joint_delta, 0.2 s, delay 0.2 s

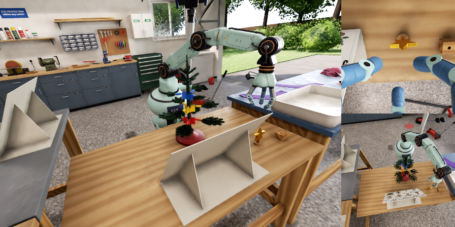R joints -14 45 48 -2 77 -42, 620 151 229, 0 0 -100, 56 83 0, 44, tips 0 -30 146, 26 15 146, -26 15 146. Torso joints 212. Base. Camera 1040 -512 537, -82 38 -43, 45 89 -8

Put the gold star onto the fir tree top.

R496591479500434479501t500500500i500500500m500500500 B500500500
